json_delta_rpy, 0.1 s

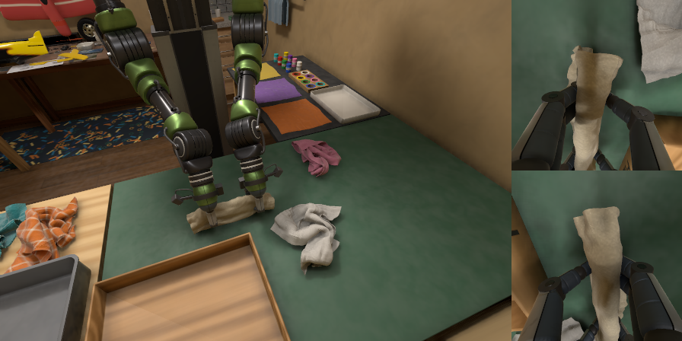R 572 -79 30, 0 0 -100, -100 1 0, 0, tips 0 -9 143, 12 8 145, -12 9 145. L 572 54 30, 0 0 -100, 100 1 0, 0, tips 0 8 144, 12 -7 145, -12 -7 145. Base. Camera 986 -65 600, -68 21 -70, 32 95 -4

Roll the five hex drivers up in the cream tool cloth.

{"right": {"position": {"x": 0.9, "y": 0.0, "z": -1.5}}, "left": {"position": {"x": 1.0, "y": -0.1, "z": -1.0}}}
